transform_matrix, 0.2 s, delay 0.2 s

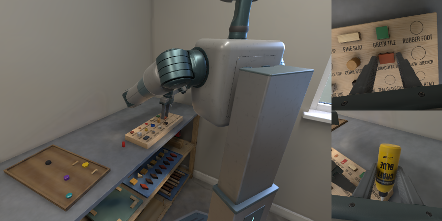R 753 -83 161, 21 84 -49, 89 -38 -27, 42. L 628 -5 58, 10 7 -99, 52 -85 -1, 43. Base. Camera -415 515 614, 82 -41 -40, -44 -90 2
right matrix: 0.415 0.886 0.206 0.753 0.383 -0.375 0.844 -0.083 0.825 -0.272 -0.495 0.161; gripper: 0.042
left matrix: 0.847 0.523 0.098 0.628 0.518 -0.852 0.067 -0.005 0.119 -0.006 -0.993 0.058; gripper: 0.043
base: 0.000 0.000 0.000

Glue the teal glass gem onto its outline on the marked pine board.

right matrix: 0.415 0.886 0.206 0.753 0.384 -0.376 0.844 -0.083 0.825 -0.271 -0.496 0.161; gripper: 0.038
left matrix: 0.864 0.495 0.090 0.594 0.491 -0.869 0.062 0.044 0.109 -0.009 -0.994 0.102
